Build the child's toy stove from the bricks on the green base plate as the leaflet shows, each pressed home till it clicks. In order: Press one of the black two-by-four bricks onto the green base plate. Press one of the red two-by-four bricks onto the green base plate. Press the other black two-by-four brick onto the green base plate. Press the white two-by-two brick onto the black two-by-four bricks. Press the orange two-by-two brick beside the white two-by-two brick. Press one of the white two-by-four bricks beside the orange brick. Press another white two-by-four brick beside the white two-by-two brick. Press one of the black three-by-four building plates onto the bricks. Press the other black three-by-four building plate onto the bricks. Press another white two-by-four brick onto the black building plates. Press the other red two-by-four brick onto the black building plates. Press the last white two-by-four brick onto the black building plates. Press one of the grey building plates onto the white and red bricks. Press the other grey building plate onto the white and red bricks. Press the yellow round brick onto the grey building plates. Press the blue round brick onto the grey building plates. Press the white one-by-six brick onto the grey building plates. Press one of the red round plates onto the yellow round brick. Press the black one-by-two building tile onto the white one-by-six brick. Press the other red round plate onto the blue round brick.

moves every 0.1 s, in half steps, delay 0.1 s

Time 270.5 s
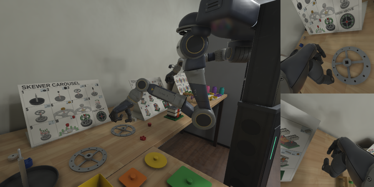C513 R576547564500600500448500586006t518532607i518562608m507544574r490540566l479539560e663480515 L477579411500600500600500503026t516481606i516425607m506456574r490460566l479461560e573556384

L417510436498492500500
L414508434500490500500
L414508434500490502500
L414508434500490502500
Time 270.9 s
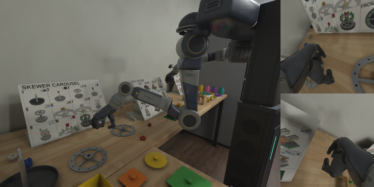C513 R576547564500600500448500586006t518532607i518562608m507544574r490540566l479539560e663480515 L457581397500600500600500510026t516481606i516425607m506456574r490460566l479461560e557558387

L415506436500488502500
L415506436500486500500e423490486
L414506434498486500500
L414506434499486502500
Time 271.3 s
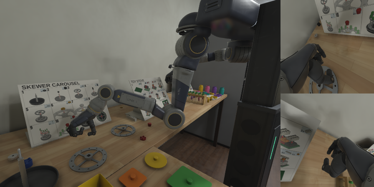C513 R576547564500600500448500586006t518532607i518562608m507544574r490540566l479539560e663480515 L438583382501600500598499519026t516481606i516425607m506456574r490460566l479461560e540557386

L417506436500486502500
L417506436500486502500
L415508436499484502500
L417510438498484500500
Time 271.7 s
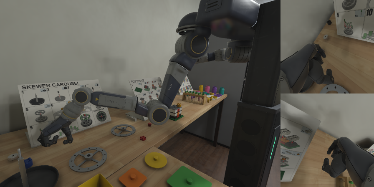C513 R576547564500600500448500586006t518532607i518562608m507544574r490540566l479539560e663480515 L418585368500600501596499530026t516481606i516425607m506456574r490460566l479461560e522551383

L422510443498484500500
L437512453499486502500
L460514469499492502500
L479510482499496502500
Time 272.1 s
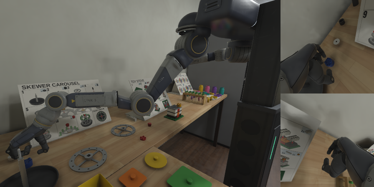C513 R576547564500600500448500586006t518532607i518562608m507544574r490540566l479539560e663480515 L403588356501600501592499540026t516481606i516425607m506456574r490460566l479461560e505540379

L492504494
hold
hold
hold
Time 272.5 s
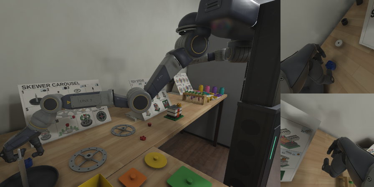C513 R576547564500600500448500586006t518532607i518562608m507544574r490540566l479539560e663480515 L400589355500600500591500541026t516481606i516425607m506456574r490460566l479461560e502537378

hold
L504498501
hold
hold
L502496500
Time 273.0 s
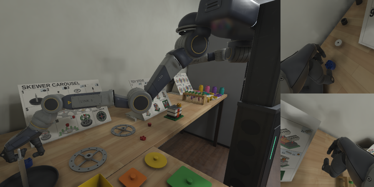C513 R576547564500600500448500586006t518532607i518562608m507544574r490540566l479539560e663480515 L401589355500600500591500541026t516481606i516425607m506456574r490460566l479461560e502537378

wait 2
L504502499
L506508499
L506516499
L504520499
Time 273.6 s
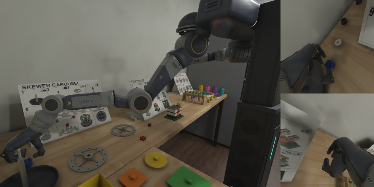C513 R576547564500600500448500586006t518532607i518562608m507544574r490540566l479539560e663480515 L401590355500600500591500541026t516481606i516425607m506456574r490460566l479461560e503537378

L502518500
L502512500
hold
L502500500
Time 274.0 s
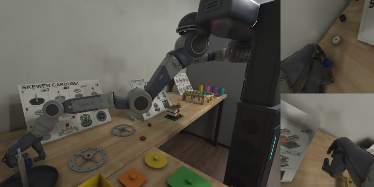C513 R576547564500600500448500586006t518532607i518562608m507544574r490540566l479539560e663480515 L401594355500600500591500541026t516481606i516425607m506456574r490460566l479461560e503537378

Lt500496500i500504500
Lt501495500
Li501505500
Li501505500
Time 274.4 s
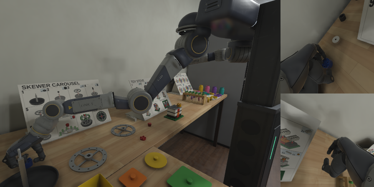C513 R576547564500600500448500586006t518532607i518562608m507544574r490540566l479539560e663480515 L401595355500600500591500541022t516479606i517428607m506456574r490460566l479461560e503537378

Li500505500
Lt500498500i500505500
Lt500500499i500502499
Lt500493498i501506497m500500498r500500498l500499498
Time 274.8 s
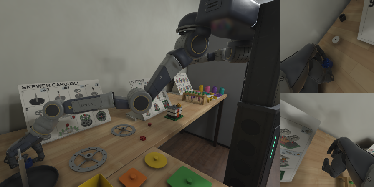C513 R576547564500600500448500586006t518532607i518562608m507544574r490540566l479539560e663480515 L401595355500600500591500541017t517477607i517433608m506456574r490460566l479461560e503537378

Lt501487495i502511494m500500497r500500497l501500497
Lt501485495i502513494m500500497
Lt501485495i502515494m500500497r500500497l501500497
Lt501486495i502513495m500500497r500500497
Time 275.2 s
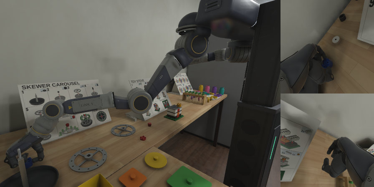C513 R576547564500600500448500586006t518532607i518562608m507544574r490540566l479539560e663480515 L401595355500600500591500541016t517475606i517433607m506456571r490460564l479461557e503537378

Lt500491497i501509497m500500497l500500498
Lt500494497i501507497m500500497r500500497l500500498
Lm500500497l500500498
Lm500500497r500499497l500499498
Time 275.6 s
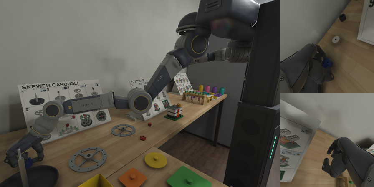C513 R576547564500600500448500586006t518532607i518562608m507544574r490540566l479539560e663480515 L401595355500600500591500541015t517475607i517433608m506456568r490460561l479461554e503537378

Lt500494498m500500497l500499498
Le495498514
Li501508497m500499498r500499498l500499499e493498524
Le493496524
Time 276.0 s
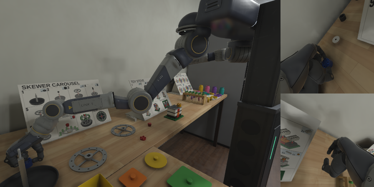C513 R576547564500600500448500586006t518532607i518562608m507544574r490540566l479539560e663480515 L401595355500600500591500541015t517475607i517433608m506456564r490459558l479460552e502537379

Le493496522
L504488501r499499499l500499499
L506476501500502500500
L519468512500506500500
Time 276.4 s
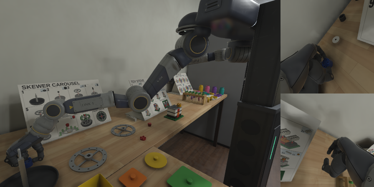C513 R576547564500600500448500586006t518532607i518562608m507544574r490540566l479539560e663480515 L401594355500600500591500541016t517475607i517433608m506455563r490458556l478459551e502537383

L536468528500510500500
L558476546500516500500t500493497i502509496r500499500
L576482560500522500500t500491497i502511496
L586486566500524500500t500489496i502512495
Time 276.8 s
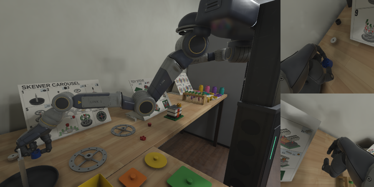C513 R576547564500600500448500586006t518532607i518562608m507544574r490540566l479539560e663480515 L409588361500600500594501533016t517475607i517433608m506455563r490458556l478458551e509544387

L586490568500524500500t500488495i502514494
L586494568501524498500t501486494i503515493
L588496567501522498500t501485494i503516492
L588496567501522498500
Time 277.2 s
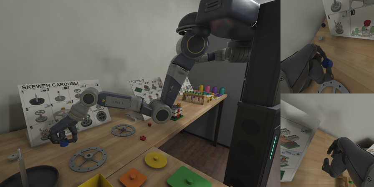C513 R576547564500600500448500586006t518532607i518562608m507544574r490540566l479539560e663480515 L427585376499600499599501516016t517475607i517433608m506455563r490457556l478458551e528554391

L586496568502522500500
L588498567502522500500
L588498567501522498500
L588496567500520498500
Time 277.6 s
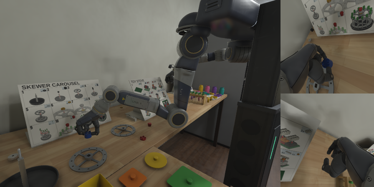C513 R576547564500600500448500586006t518532607i518562608m507544574r490540566l479539560e663480515 L447585391499600500600501499016t517475607i517433608m506455563r490457556l478458551e547558390

L588496567500520500500
L590496565502520500500
L589494563501520498500
L589494563501520498500
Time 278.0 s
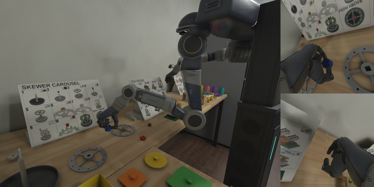C513 R576547564500600500448500586006t518532607i518562608m507544574r490540566l479539560e663480515 L466584406499600499599501484016t517475607i517433608m506455563r490457556l478458551e564558386

L587494563502520500500
L589492563502520500500
L589492561500520498500
L588490559500522498500
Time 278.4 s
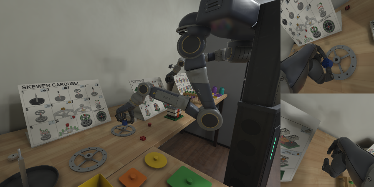C513 R576547564500600500448500586006t518532607i518562608m507544574r490540566l479539560e663480515 L486582421499600500595501469016t517475607i517433608m506455563r490457556l478458551e577554378

L588490559502522500500
L590488559502522500500
L590486559500524500500
L590484557500524500500
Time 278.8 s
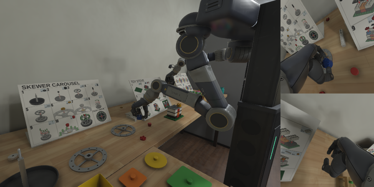C513 R576547564500600500448500586006t518532607i518562608m507544574r490540566l479539560e663480515 L506580435499600500588501453016t517475607i517433608m506455563r490457556l478458551e583550369

L590484557500526498500
L589482555500528498500
L589478555502528500500
L591478554502530500500
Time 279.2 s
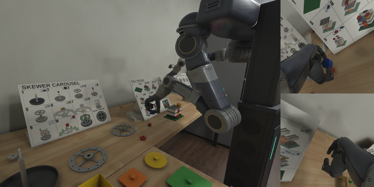C513 R576547564500600500448500586006t518532607i518562608m507544574r490540566l479539560e663480515 L526576448499600500577501437016t517475607i517433608m506455563r490457556l478458551e579550364

L593478552500532498500
L591476552500532498500
L591476552500532498500
L587480547500532498500
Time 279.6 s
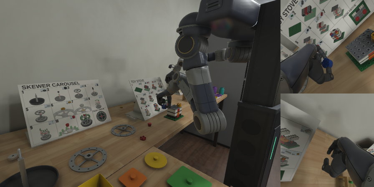C513 R576547564500600500448500586006t518532607i518562608m507544574r490540566l479539560e663480515 L547571460499600500560501420016t517475607i517433608m506455563r490457556l478458551e568554369

L580484541500530500500
L561492531502524500500
L538500520501514498500
L518502508500508498500
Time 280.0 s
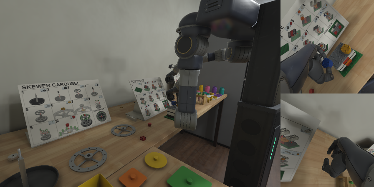C513 R576547565500600500448500586006t518532607i518562608m507544574r490540566l479539560e663480515 L564567470498600500541501409016t517475607i517433608m506455563r490457556l478458551e552558383

L506502501t500490496i502511495
L500500498t500494498i502508497
hold
hold
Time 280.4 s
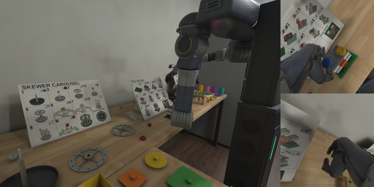C513 R576547564500600500448500586006t518532607i518562608m507544574r490540566l479539560e663480515 L567568471499600500538501408016t517475607i517433608m506455563r490457556l478458551e550558386

Lt500494497
hold
hold
L497500497
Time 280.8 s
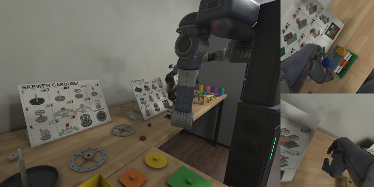C513 R576547564500600500448500586006t518532607i518562608m507544574r490540566l479539560e663480515 L567568471499600500538501408016t517475607i518433608m506455563r490457556l478458551e550558386

hold
L499498496
hold
hold
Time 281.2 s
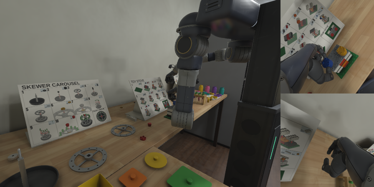C513 R576547564500600500448500586006t518532607i518562608m507544574r490540566l479539560e663480515 L566568471499600500538501408016t517475607i518433608m506455563r490457556l478458551e551558385

L500512498502496500500
L498524499502494501500
L497526497
L499524496500498500500
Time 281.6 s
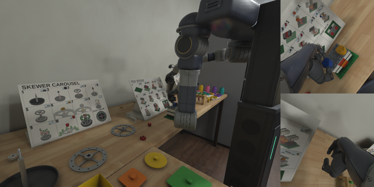C513 R576547564500600500448500586006t518532607i518562608m507544574r490540566l479539560e663480515 L566571471498600501541502409016t517475607i518433608m506455563r490457556l478458551e553558382

L499516496
L500508498
L500504498
L500504498
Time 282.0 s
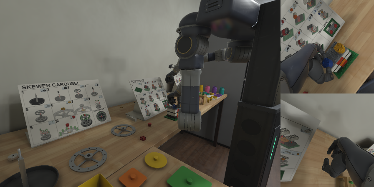C513 R576547564500600500448500586006t518532607i518562608m507544574r490540566l479539560e663480515 L566575471498600501541501409016t517475607i518433608m506455563r490457556l478458551e556558379

L500508498
L500512498t501493498i501510496
L500514498t501491497i501511495
L500518498500500500500t501489496i501513494
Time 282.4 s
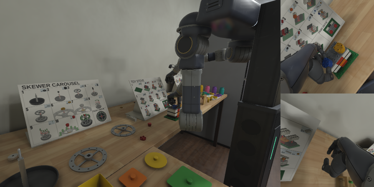C513 R576547564500600500448500586006t518532607i518562608m507544574r490540566l479539560e663480515 L566575471498600501541502409016t517475606i518433608m506455563r490457556l478458551e556558378

Lt502487496i502514494
Lt502486495i503515493
Lt502485495i503516493
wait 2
L500504498500500500500
L500502498t501489496i502512495
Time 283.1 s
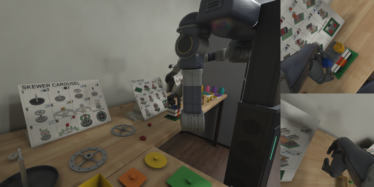C513 R576547564500600500448500586006t518532607i518562608m507544574r490540566l479539560e663480515 L566576471499600502541502409016t517475606i518433607m506455563r490457556l478458551e558557377

L499500496t500496499i500504499
Lt500501500i500499500
Lt500503500i500498500
L500502498t500504501i500497500
Li500497500
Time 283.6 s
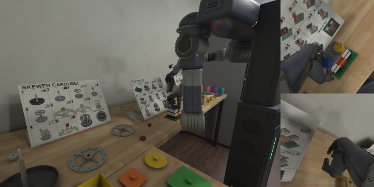C513 R576547564500600500448500586006t518532607i518562608m507544574r490540566l479539560e663480515 L566576471499600502541502409018t517476606i518432607m506455563r490457556l478458551e558557377

Lt500501500
Li499498500m500501505r500502503l500502504
L501496498m500502507r500502506l500501503
L501486498t499500499m500501509r500501504l501502506
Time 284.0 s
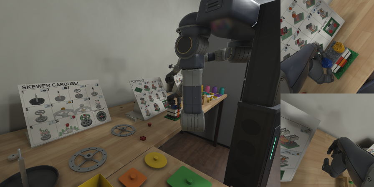C513 R576547564500600500448500586006t518532607i518562608m507544574r490540566l479539560e663480515 L566576471499600502541502409022t517479607i517429607m506456564r490458557l478459551e558557377

L499478496m500500506r500500502
L499484496m500499504r500500502l500500503
L500494498l500500502
L500498498r500500502
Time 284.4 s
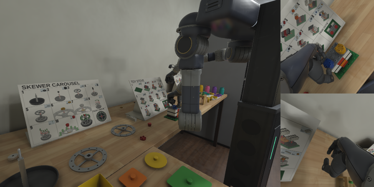C513 R576547564500600500448500586006t518532607i518562608m507544574r490540566l479539560e663480515 L566573471498600502541502409021t516479606i517428607m506457573r490459561l478460557e556558379

Lm500500501r500500502l501501502
L500496498r500500502
L498482500r500500502
L493466504501502498500t501496500i501504500r500501502
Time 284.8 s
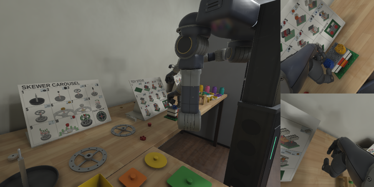C513 R576547564500600500448500586006t518532607i518562608m507544574r490540566l479539560e663480515 L566573471498600502541502409022t516479606i517428607m506456574r490459564l479461559e555558379

L479446513501506498500t500498500i500502500
L463430525501510498500t501493499i501506498m500500498r500500499l500499498
L450426533501512496500t500499500i500501500m499500500r500500501l500500501e419484591
L441426537501514496500t501496499i501506499m500500499r500500499l500500499
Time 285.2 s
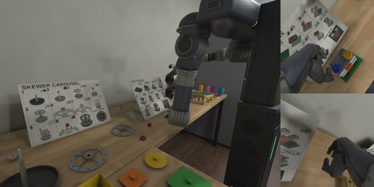C513 R576547564500600500448500586006t518532607i518562608m507544574r490540566l479539560e663480515 L561562475500600503537503407017t517475606i517431607m506456574r490460566l479461559e546558391

L433430539501516496500t500501501i500500502m500500501r500500501l500500501
L431434539501518494500t500498500i500503500
L426438536501516494500t500501501i500498501
L422442535502516493500i500498500
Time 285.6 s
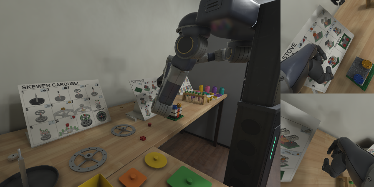C513 R576547564500600500448500586006t518532607i518562608m507544574r490540566l479539560e663480515 L547546484504600503526502403013t517473606i518434608m506456574r490460566l478461559e529551408

L417446532502516491500
L414450529502518491500
L409458524502518493500
L404464519501516494500
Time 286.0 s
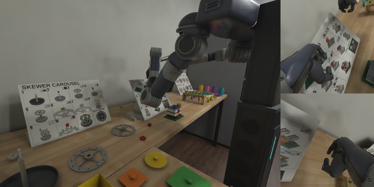C513 R576547564500600500448500586006t518532607i518562608m507544574r490540566l479539560e663480515 L529534492510599503513501401015t517473606i518432608m506456574r490460566l478461559e517543416

L402470513500516492500
L399476508502516491500
L398484502502516491500
L396492496500516492500
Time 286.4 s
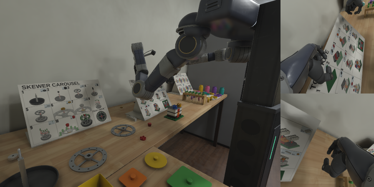C513 R576547564500600500448500586006t518532607i518562608m507544574r490540566l479539560e663480515 L507527496517599501500501400015t517474606i518432608m506456574r490460566l478461559e507534418

L396502488498516492500
L399510483498518492500
L408524475500522490500
L418536468500524490500
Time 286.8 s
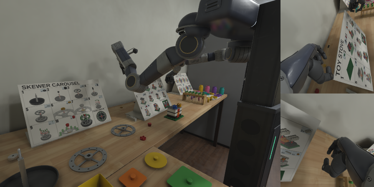C513 R576547564500600500448500586006t518532607i518562608m507544574r490540566l479539560e663480515 L484527494524597497486501401015t517474606i518432608m506456574r490460566l478461559e498524418

L438548465498524492500
L460556460496526493500
L485570456496528493500
L506578455497530495500
